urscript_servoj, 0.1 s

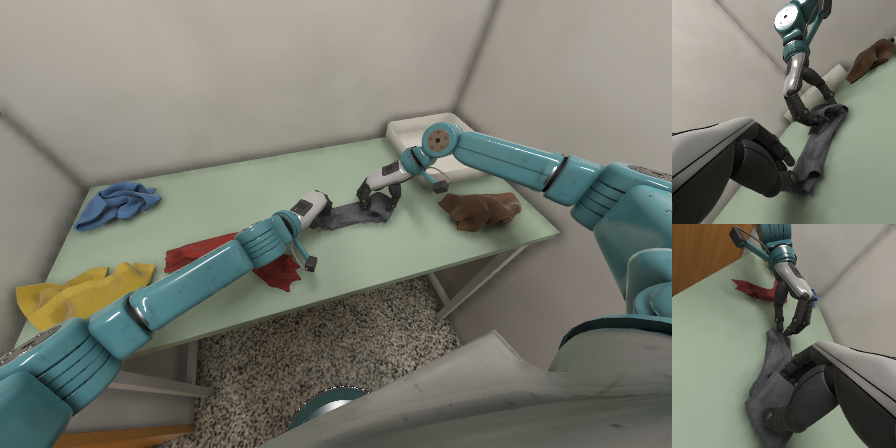R joints 59 61 -59 93 95 -56 -42, 514 -290 831, 0 0 -100, 49 87 0, 39, tips 15 18 124, 21 71 125, 4 72 125. L joints 61 10 -79 86 9 -32 47, 533 -147 834, 32 -38 -87, -56 66 -50, 8, tips 15 -35 124, 21 -58 125, 4 -58 125. Torso joints 257. Base. Head -22 52. Camera 158 -28 1304, 57 -23 -79, -38 -93 0
servoj([1.0354, 1.0630, -1.0298, 1.6189, 1.6602, -0.9742, -0.7247]) # right
rq_move(153) # right
set_thumb([0.015, 0.018, 0.124]) # right
set_index([0.021, 0.071, 0.125]) # right
set_middle([0.004, 0.072, 0.125]) # right
servoj([1.0620, 0.1739, -1.3840, 1.5060, 0.1619, -0.5557, 0.8244]) # left
rq_move(235) # left
set_thumb([0.015, -0.035, 0.124]) # left
set_index([0.021, -0.058, 0.125]) # left
set_middle([0.004, -0.058, 0.125]) # left
set_torso([0.257])
set_base([0.000, 0.000, 0.0000])
set_head([-0.3847, 0.9085])

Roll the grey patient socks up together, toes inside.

servoj([1.0298, 1.0723, -1.0269, 1.6242, 1.6660, -0.9724, -0.7298]) # right
rq_move(176) # right
set_thumb([0.015, 0.023, 0.124]) # right
set_index([0.021, 0.066, 0.125]) # right
set_middle([0.004, 0.067, 0.125]) # right
set_head([-0.3817, 0.9085])
